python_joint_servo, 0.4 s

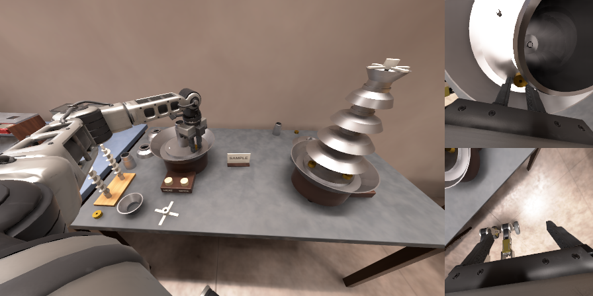R joints 128 66 -111 109 -71 98 -138, 388 -309 307, 0 0 -100, 0 -100 0, 110. L joints 74 61 -75 80 -98 89 107, 485 403 133, 0 0 -100, 100 -3 0, 29. Torso joints 354. Base. Head 31 38. Camera 114 45 520, 67 41 -61, 52 -85 0
right.servo_j([2.236, 1.145, -1.939, 1.908, -1.241, 1.714, -2.405])
right.gripper.move(0.110)
left.servo_j([1.286, 1.069, -1.307, 1.403, -1.710, 1.559, 1.859])
left.gripper.move(0.029)
torso.move(0.354)
base.move(0.000, 0.000, 0.000)
head.move(0.549, 0.660)

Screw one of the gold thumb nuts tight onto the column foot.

right.servo_j([2.236, 1.147, -1.939, 1.908, -1.241, 1.714, -2.406])
left.servo_j([1.282, 1.093, -1.299, 1.352, -1.703, 1.555, 1.781])
